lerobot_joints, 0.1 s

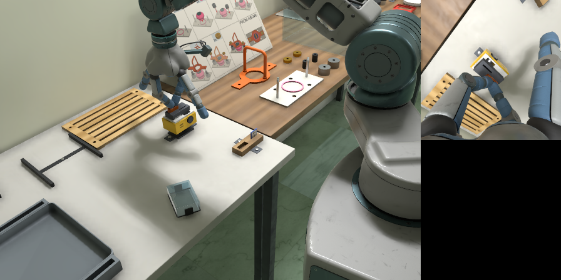R joints 58 -57 50 71 0 58 -81, 637 -149 99, 2 0 -100, 18 98 0, 0, tips 0 -8 156, 113 0 147, 0 5 156, -113 0 147. Torso joints 583. Base. Camera 41 560 648, 45 -66 -60, -85 -53 -6
{"j1.pos": 57.9, "j2.pos": -56.8, "j3.pos": 49.8, "j4.pos": 71.3, "j5.pos": -0.2, "j6.pos": 58.1, "j7.pos": -80.7, "grip.pos": 0, "thumb_x.pos": 0.0, "thumb_y.pos": -8.1, "thumb_z.pos": 156.5, "index_x.pos": 112.7, "index_y.pos": 0.0, "index_z.pos": 147.5, "middle_x.pos": 0.0, "middle_y.pos": 5.4, "middle_z.pos": 156.4, "ring_x.pos": -113.3, "ring_y.pos": 0.0, "ring_z.pos": 146.7, "t1.pos": 582.8, "forward.pos": 0.0, "left.pos": 0.0, "turn_left.pos": 0.0}

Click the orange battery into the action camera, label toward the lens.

{"j1.pos": 57.7, "j2.pos": -56.6, "j3.pos": 51.4, "j4.pos": 71.4, "j5.pos": 0.1, "j6.pos": 56.9, "j7.pos": -80.9, "grip.pos": 0, "thumb_x.pos": 0.0, "thumb_y.pos": 6.6, "thumb_z.pos": 148.2, "index_x.pos": 107.7, "index_y.pos": 0.0, "index_z.pos": 150.7, "middle_x.pos": 0.0, "middle_y.pos": -16.7, "middle_z.pos": 142.2, "ring_x.pos": -106.0, "ring_y.pos": 0.0, "ring_z.pos": 151.8, "t1.pos": 581.7, "forward.pos": 0.0, "left.pos": 0.0, "turn_left.pos": 0.0}
